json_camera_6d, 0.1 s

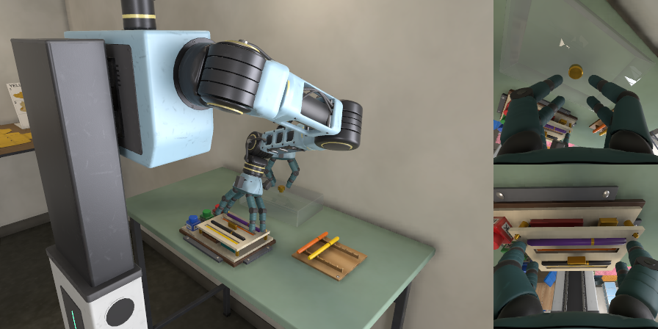R -23 157 1003, -29 96 5, 70 25 -67, 112, tips 19 -76 126, 19 77 125, -19 71 128, -19 -69 130. L 113 56 1153, -2 97 26, 98 7 -18, 36, tips 19 26 131, 19 -26 131, -19 -25 131, -19 25 131. Base. Camera 557, 0 -94 -35
{"right": {"position": [-0.023, 0.157, 1.003], "rotation": [0.655, 0.155, 0.740, 0.700, 0.246, -0.671], "gripper": 0.112, "thumb": [0.019, -0.076, 0.126], "index": [0.019, 0.077, 0.125], "middle": [-0.019, 0.071, 0.128], "ring": [-0.019, -0.069, 0.130]}, "left": {"position": [0.113, 0.056, 1.153], "rotation": [0.192, -0.252, 0.949, 0.981, 0.066, -0.181], "gripper": 0.036, "thumb": [0.019, 0.026, 0.131], "index": [0.019, -0.026, 0.131], "middle": [-0.019, -0.025, 0.131], "ring": [-0.019, 0.025, 0.131]}, "base": [0.000, 0.000, 0.000]}

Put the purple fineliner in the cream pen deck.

{"right": {"position": [-0.023, 0.147, 0.999], "rotation": [0.649, 0.154, 0.745, 0.706, 0.244, -0.665], "gripper": 0.112, "thumb": [0.019, -0.080, 0.123], "index": [0.019, 0.082, 0.122], "middle": [-0.019, 0.077, 0.124], "ring": [-0.019, -0.079, 0.123]}, "left": {"position": [0.113, 0.056, 1.153], "rotation": [0.192, -0.252, 0.948, 0.981, 0.066, -0.181], "gripper": 0.036, "thumb": [0.019, 0.026, 0.131], "index": [0.019, -0.026, 0.131], "middle": [-0.019, -0.025, 0.131], "ring": [-0.019, 0.025, 0.131]}, "base": [0.000, 0.000, 0.000]}
